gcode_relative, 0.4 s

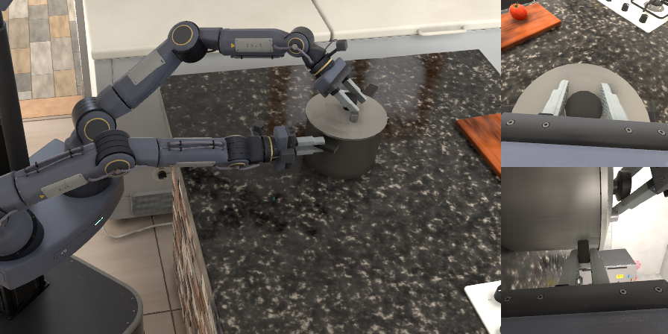R 647 410 998, 73 68 0, 0 0 100, 15. L 685 539 1070, 82 5 -56, 5 -100 -1, 45. Camera 1220 -1015 2227, -36 66 -66, 85 52 6

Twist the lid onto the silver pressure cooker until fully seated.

T1 G91 G1 X0.4 Y0.0 Z-0.2 A0.0 B0.0 C0.0 S0.0
T2 G91 G1 X0.6 Y1.1 Z-1.0 A0.0 B-0.1 C2.4 S54.6
